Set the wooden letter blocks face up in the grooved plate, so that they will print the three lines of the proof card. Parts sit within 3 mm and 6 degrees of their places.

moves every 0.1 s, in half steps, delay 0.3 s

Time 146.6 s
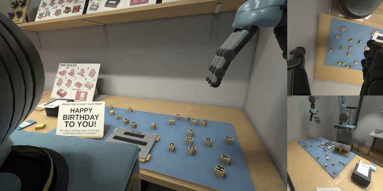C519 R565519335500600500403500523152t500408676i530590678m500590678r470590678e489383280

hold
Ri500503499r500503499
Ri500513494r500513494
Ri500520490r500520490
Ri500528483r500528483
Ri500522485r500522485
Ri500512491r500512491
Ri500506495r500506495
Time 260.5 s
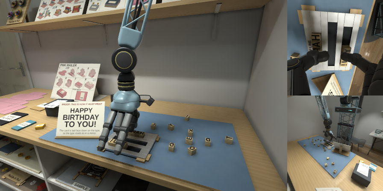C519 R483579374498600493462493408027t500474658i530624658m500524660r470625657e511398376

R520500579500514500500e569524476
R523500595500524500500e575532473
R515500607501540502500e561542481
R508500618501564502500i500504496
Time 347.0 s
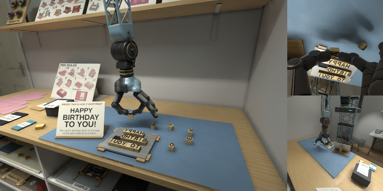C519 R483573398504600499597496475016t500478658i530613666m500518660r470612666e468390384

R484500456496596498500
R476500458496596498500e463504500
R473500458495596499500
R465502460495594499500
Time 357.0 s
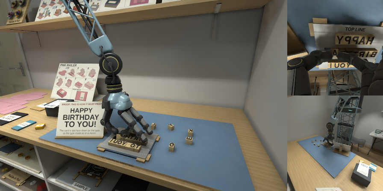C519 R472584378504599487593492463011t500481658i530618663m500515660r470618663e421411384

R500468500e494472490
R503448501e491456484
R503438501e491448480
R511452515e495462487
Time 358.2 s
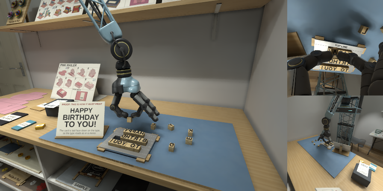C519 R484572395506600496599493488011t500481658i530614666m500515660r470615665e429401383

R525504532516448504500e437580499
R522506526520442507500e453582502
R520510523519442510500e487570510
R515532514517448509500
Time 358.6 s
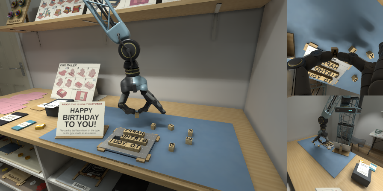C519 R490572403504600508598495519011t500481658i530614666m500515660r470615665e421411384

R509556504512456509500
R501558497508472507500
R499544498
R499528498
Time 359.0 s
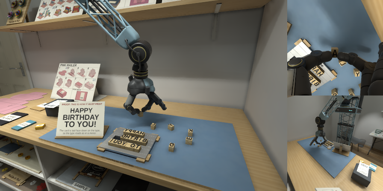C519 R494576408493598518584496555011t500481658i530614666m500515660r470615665e422425387

R499520498
R500510500
R500506500
Re495508499
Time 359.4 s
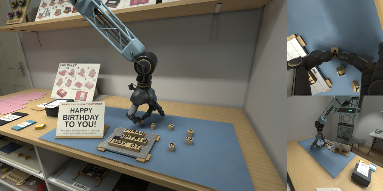C519 R493585407489597520579497561011t500481658i530614666m500515660r470615665e425431388

hold
hold
hold
R502500499t500501500m500498499
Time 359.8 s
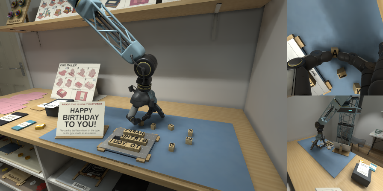C519 R493586407489597520579496561011t500481658i530614666m500515660r470615665e424433388

Rt500501500m500499500
R500502500t500499500m500501500
hold
Rt500498500m500502500
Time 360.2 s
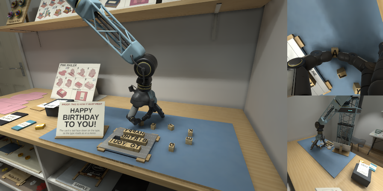C519 R494586407489597520579496561011t500481658i530614666m500515660r470615665e424433388

Rt500498500m500502500
Rt500496500i500504497m500505500r500504497
Rt500501500i500507494m500501500r500507495
R500488500t500498500i500509493m500503500r500507494
R500472500t500496500i500507494m500505500r500505495
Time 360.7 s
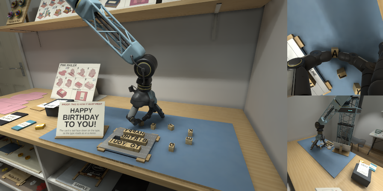C519 R494586407489597520579496561014t500480658i530614666m500517660r470615665e424433388

R505456509500488500500r500505496
R511448519497472499500i500501499m500503500r500505496
R514456533494450497500i500505496e496488498
R517476541491428492500i500505496r500503497e490516499
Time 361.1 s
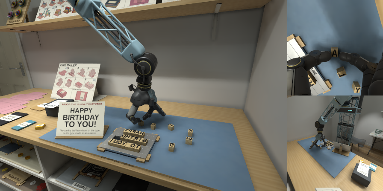C519 R494582408489597520579496562022t500477658i530623659m500522660r470619662e424429387

R515494538491412489500i500503497e485536497
R511500531493406488500e479542496
R502502511495404487500r500501499e466536489
R493498495496402486500i500503497e452524484
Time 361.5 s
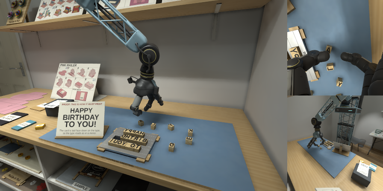C519 R496575414487598511548497588026t500475658i530625657m500523660r470624658e422430387

R484508477499406487500e444526479
R479512468502414487500e440520477
R481520463503430489500e445522476
R483514471502452492500e456516479
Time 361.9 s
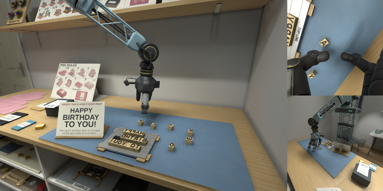C519 R496575415492600500480499598026t500474658i530622659m500523660r470624657e414436384

R491510480501472495500
R497504490
hold
hold
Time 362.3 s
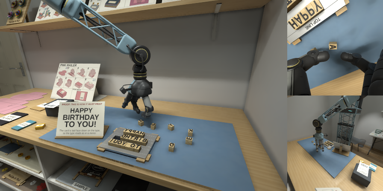C519 R493578409499600500440499580026t500474658i530622659m500523660r470625657e405440380

hold
hold
R500500500
hold
hold
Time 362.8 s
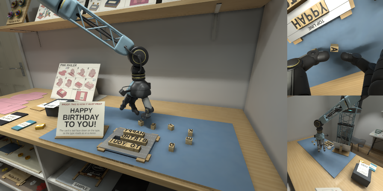C519 R492579408500600500438500579026t500474658i530622659m500523660r470625657e405440380

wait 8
R500502500
hold
hold
hold
hold
hold
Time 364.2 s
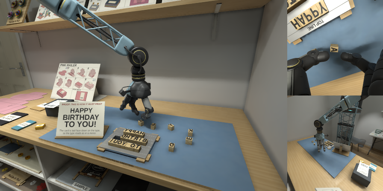C519 R492579408500600500438500579026t500474658i530622659m500523660r470625657e405440380

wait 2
Re587392535
Re700300558
R501496506e797266551
Re857294519
Re829324498
hold
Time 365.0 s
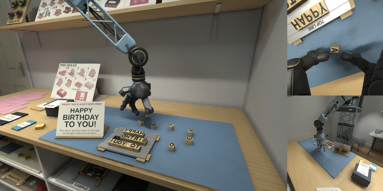C519 R493582406499600499439501579026t500474658i530623659m500523660r470625657e426421387

hold
hold
R501488530507498500500
R497506518505498501500
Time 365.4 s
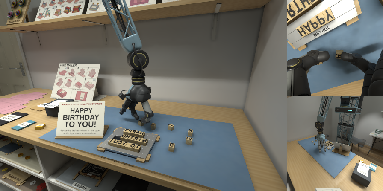C519 R492581406500600498439502579026t500474658i530623659m500523660r470625657e462402388

R500510521505498501500
R504512516505498501500
R501512511e511512503
R500512507e504510502
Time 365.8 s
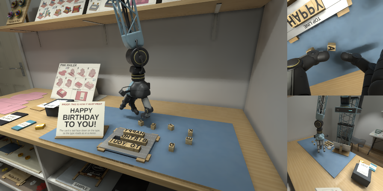C519 R492580411500600503437498578026t500474658i530623659m500523660r470625657e470399387

R498508504
R500504500t500502500i500502498m500498500
R500502500t500505500m500495500
Rm500495500
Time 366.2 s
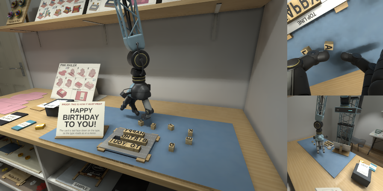C519 R493582413500600504437497578026t500474658i530623659m500523660r470625657e472402388

R500500500t500504500m500495500
Rt500503500m500496500
Rt500503500
Rt500500499m500498499
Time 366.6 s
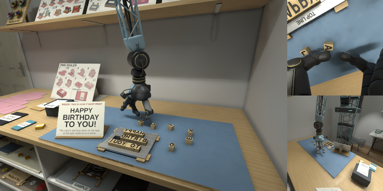C519 R493583413499600504437496578017t500479658i530622660m500519660r470625657e472402388

Rt500501499i500501499m500497499r500495504
Rt500502500i500503497m500499500r500501500
Rt500501499i500502498m500498499r500498501
Rt500502500i500505496m500501500r500502498
Rt500501500
hold
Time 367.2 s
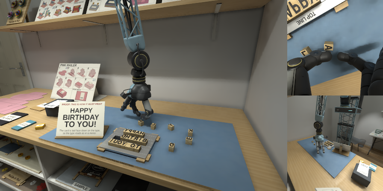C519 R493582413499600504437496578010t500481658i530621661m500515660r470623658e472402388

Rt500498500i500501499m500503500
R500498493t500495500m500506500
R499494487497502499500t500492500m500508500r500501500
R501494481496502500500
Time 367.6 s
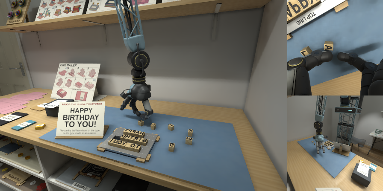C519 R493582413499600504437496578011t500482658i530625657m500516660r470624657e472402388

R499498482495502499500
R502502483496502500500
R502502487
R501500495497500499500
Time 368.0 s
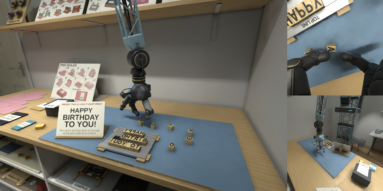C519 R493582410500600502438498578025t500475658i530625657m500523660r470625656e470401388

hold
hold
hold
R503500498
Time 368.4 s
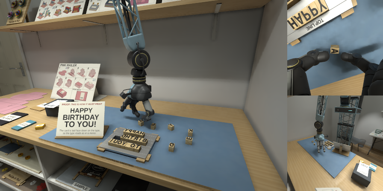C519 R493582408500600500438500579026t500474658i530625657m500524660r470625657e468402388

hold
R500506500
R502516499
R503520498
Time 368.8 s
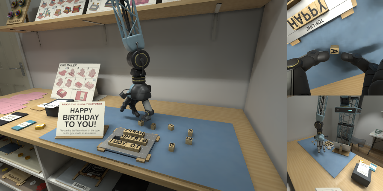C519 R493582408500600500438500579026t500474658i530625657m500524660r470625657e467402388

R502516499
R500510500501500502500t500505500m500497500
Rt500507500m500495500
hold
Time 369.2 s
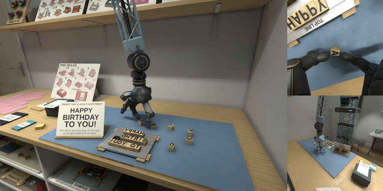C519 R493585408500600500438500579026t500474658i530625657m500524660r470625657e469405389

Rm500495500
Rt500502500m500496500
Rt500499499i500498502m500498499r500499501
Ri500495504r500496503
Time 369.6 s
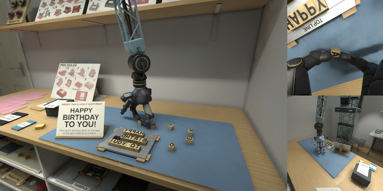C519 R493586408499600500438499579017t500480658i530625657m500520660r470625657e471405389

Rt500501499i500495504m500497499r500495504
Ri500496504r500496504
Ri500494504r500493505
Ri500494504
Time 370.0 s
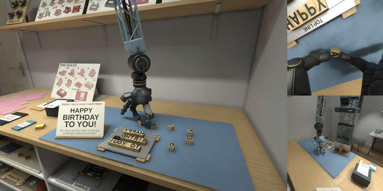C519 R493586408499600500438499579017t500479658i530620661m500519660r470621660e471405389

R499488498
R497470499i500498502r500498502
R487450498500508500500
R466436494503520501500e456442484
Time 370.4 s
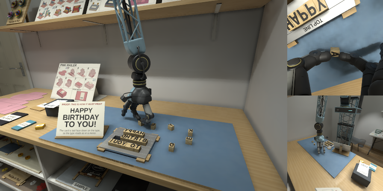C519 R493585408499600500438499579016t500479658i530614665m500518660r470614665e471404388

R448444486503534501500e462442482
R439470478504542502500e494458485
R438494473504546502500e537476488
R448502470504542502500e580484486
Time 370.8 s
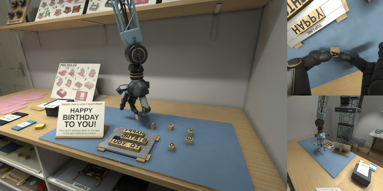C519 R487574407499600502449498586016t500479658i530613666m500518660r470614666e465393385

R467498475501530502500e610492483
R479498475501522502500e618500481
R486498480502518503500e606506480
R486502483504516502500e585510483
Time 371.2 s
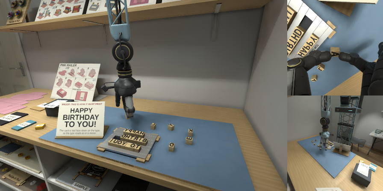C519 R477573402499600505475495597016t500479658i530613666m500518660r470613666e478390382

R487500485503516501500e570512485
R488500484503516501500e547508489
R488500484504516502500
R487500485504516502500
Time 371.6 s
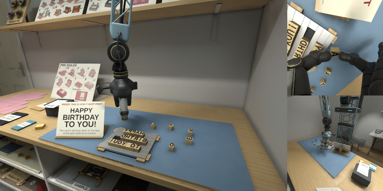C519 R474573398500600506487494599016t500479658i530613666m500518660r470613666e495391379

R489500481501518502500
R489502465503528501500e549520488
R488502442504540500500e579536477
R490504430506548499500e600554470
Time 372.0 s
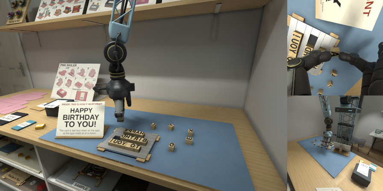C519 R472573395499600508499492600016t500479658i530613666m500518660r470613666e505394377

R498518432504544500500e595570473
R499536443504536500500
R500540463503522501500
R502534483
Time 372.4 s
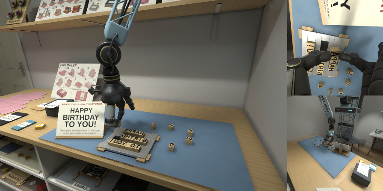C519 R471574382503599511529489595016t500479658i530613666m500518660r470613666e522403372

R501518497
hold
hold
hold
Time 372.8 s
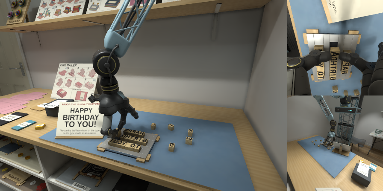C519 R471581377504599511538488592016t500479658i530613666m500518660r470613666e528414371

R501500497
R502502496503500498500
R506504494507500496500
R506506494
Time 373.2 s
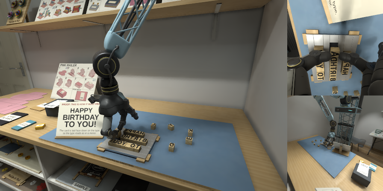C519 R471581377504599511538488592016t500479658i530613666m500518660r470613666e528414371

R504506495
R502504496
R502504496
R502504496496502500500
